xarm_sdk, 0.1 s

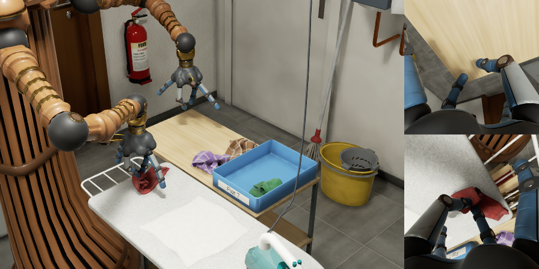R 427 -81 944, -3 1 -100, 34 94 0, 0, tips 0 -12 177, 116 0 177, 0 6 180, -116 0 177. L 417 412 979, 0 0 -100, -15 -99 0, 34, tips 0 27 179, 146 0 157, 0 -27 179, -146 0 158. Base. Camera 1269 -1575 2124, -32 80 -52, 93 36 -2
right.set_servo_cartesian([426.6, -80.5, 944.1, 180.0, -1.9, 160.0])
right.set_gripper_position(0)
right.move_thumb(0.0, -12.5, 176.8)
right.move_index(115.9, 0.0, 177.1)
right.move_middle(0.2, 6.3, 180.1)
right.move_ring(-115.9, 0.0, 176.9)
left.set_servo_cartesian([416.7, 411.9, 979.2, -179.8, 0.1, -8.8])
left.set_gripper_position(148)
left.move_thumb(0.0, 26.7, 178.7)
left.move_index(146.0, 0.0, 157.5)
left.move_middle(-0.3, -26.8, 179.3)
left.move_ring(-145.7, 0.0, 157.7)
base.move(0.0, 0.0, 0.0)

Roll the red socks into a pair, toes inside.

right.set_servo_cartesian([425.2, -82.0, 947.5, 180.0, -2.0, 159.3])
right.set_gripper_position(2)
right.move_thumb(0.0, 8.0, 163.0)
right.move_index(115.3, 0.0, 177.5)
right.move_middle(0.0, -29.9, 152.0)
right.move_ring(-116.6, 0.0, 176.2)
left.set_servo_cartesian([416.8, 412.1, 979.0, -179.8, 0.1, -8.8])
left.set_gripper_position(149)
left.move_index(146.4, 0.0, 157.4)
left.move_middle(-0.3, -26.7, 179.3)
left.move_ring(-146.0, 0.0, 157.4)
